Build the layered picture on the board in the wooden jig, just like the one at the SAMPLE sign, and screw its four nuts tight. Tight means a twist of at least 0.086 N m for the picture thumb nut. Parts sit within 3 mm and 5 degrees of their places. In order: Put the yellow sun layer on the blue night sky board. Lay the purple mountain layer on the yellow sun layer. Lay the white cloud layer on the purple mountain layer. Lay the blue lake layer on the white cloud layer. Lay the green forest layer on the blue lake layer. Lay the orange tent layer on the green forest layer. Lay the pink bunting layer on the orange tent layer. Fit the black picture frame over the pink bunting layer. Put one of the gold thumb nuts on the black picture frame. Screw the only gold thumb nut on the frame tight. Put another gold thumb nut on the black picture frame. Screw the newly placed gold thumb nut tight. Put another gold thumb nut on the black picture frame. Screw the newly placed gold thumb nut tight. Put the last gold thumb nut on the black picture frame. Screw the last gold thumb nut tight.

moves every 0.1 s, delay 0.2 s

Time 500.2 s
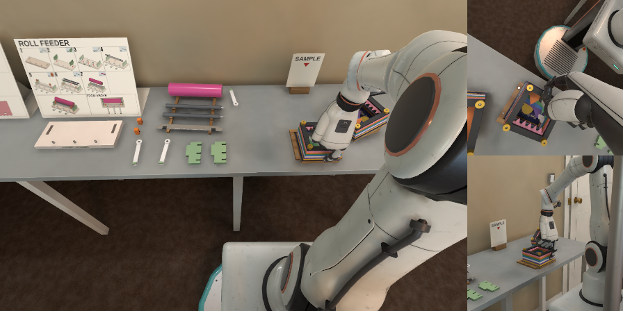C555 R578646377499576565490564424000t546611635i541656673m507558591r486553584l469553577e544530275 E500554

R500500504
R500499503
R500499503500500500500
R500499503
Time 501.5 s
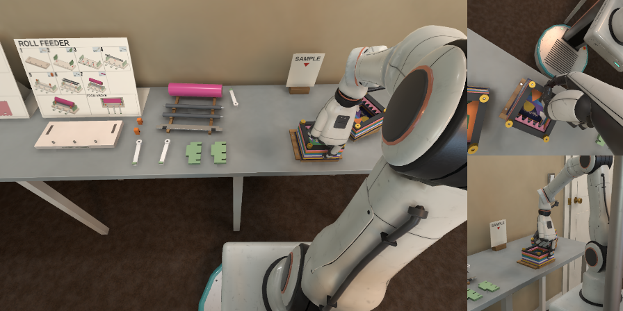C555 R578646379499577564490564424000t546611635i541655672m507558591r486553584l469553577e545531277 E500554

R513476471i500501500
R520469472
R526466475
R529464477
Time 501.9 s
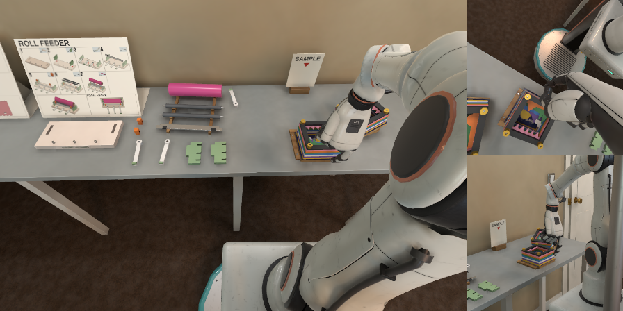C555 R585634367499576565490565424000t546611635i541656672m507558591r486553584l469553577e541529265 E500554

R529464479
R527465480
R526467481
R521474485
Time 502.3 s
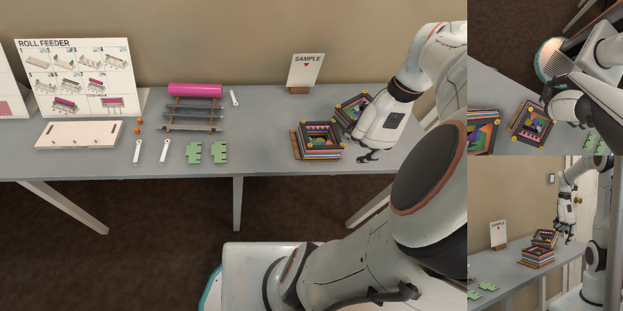C555 R595620358498576565490565424000t546611635i541656672m507558591r486553584l469553577e538529259 E500554

R515482490
R508491495
hold
hold
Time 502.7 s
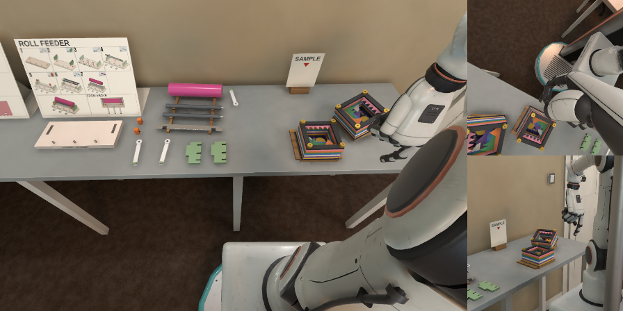C555 R602612353498576565489564424000t546611635i541656672m507558591r486553584l469553577e537529258 E500554

hold
hold
hold
hold
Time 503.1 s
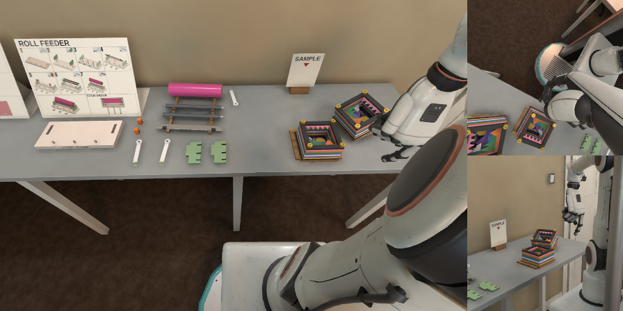C555 R602612354499576565489564424000t546611635i541656672m507558591r486553584l469553577e537529258 E500554

hold
hold
hold
hold
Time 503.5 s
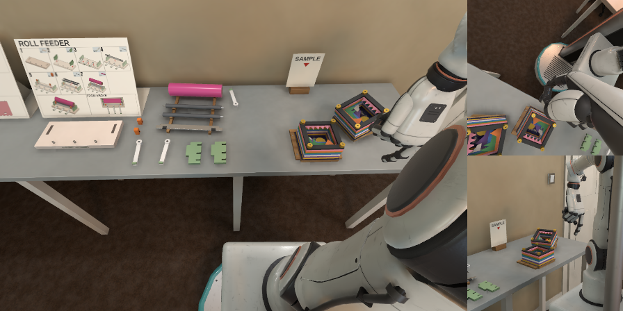C555 R602612354499576565490564424000t546611635i541656672m507558591r486553584l469553577e537529258 E500554

hold
hold
hold
hold
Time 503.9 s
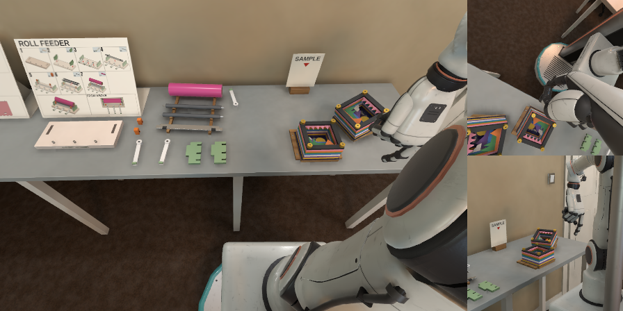C555 R602612354499576565490564424000t546611635i541656672m507558591r486553584l469553577e537529258 E500554

done
